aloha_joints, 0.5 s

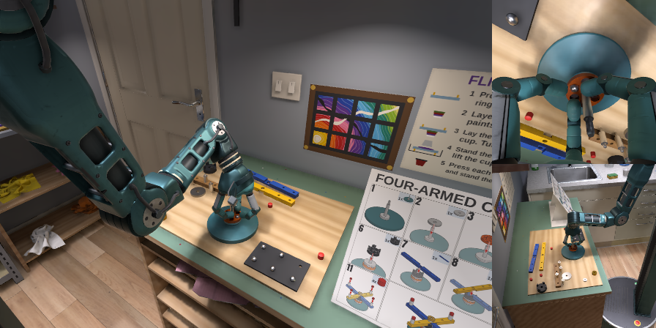R joints -28 11 94 -42 -107 -94, 424 107 58, 0 0 -100, -35 94 0, 19, tips 0 -17 136, 16 9 136, -16 9 137. Torso joints 767. Base. Camera 115 -361 547, 51 70 -50, 80 -59 -1
[-0.496, 0.198, 1.638, -0.728, -1.863, -1.642, 0.13, 0.000, -0.017, 0.136, 0.016, 0.009, 0.136, -0.016, 0.009, 0.137, 0.767, 0.000, 0.000, 0.000]

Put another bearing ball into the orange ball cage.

[-0.246, 0.124, 1.772, -0.722, -1.813, -1.791, 0.14, 0.000, -0.017, 0.136, 0.016, 0.009, 0.136, -0.016, 0.010, 0.137, 0.767, 0.000, 0.000, 0.000]
